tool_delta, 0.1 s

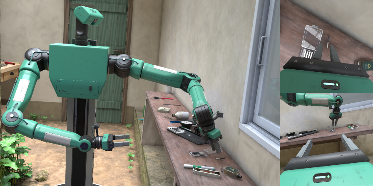R -29 503 1423, 99 -15 3, 3 -2 -100, 96. L 403 497 1360, 44 88 18, 38 0 -92, 23. Camera 1355, 1 18 98, 100 -7 0

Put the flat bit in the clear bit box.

R500500500 L506505505501504499500
